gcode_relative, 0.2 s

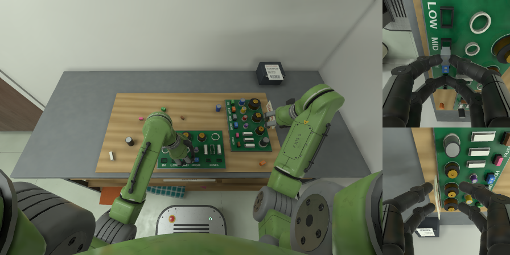R 468 -340 145, 34 0 -94, -1 100 0, 37, tips 18 -27 146, 18 26 146, -18 26 147, -18 -26 147. L 348 11 72, 0 -34 -94, 100 0 0, 7, tips 19 10 146, 18 -13 146, -18 -5 145, -18 4 145. Base. Head 0 60. Camera 98 -1 744, 50 0 -87, 0 -100 0

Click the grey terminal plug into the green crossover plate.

T2 G91 G1 X0.3 Y0.1 Z-4.0 A0.0 B0.0 C0.0 S0.0
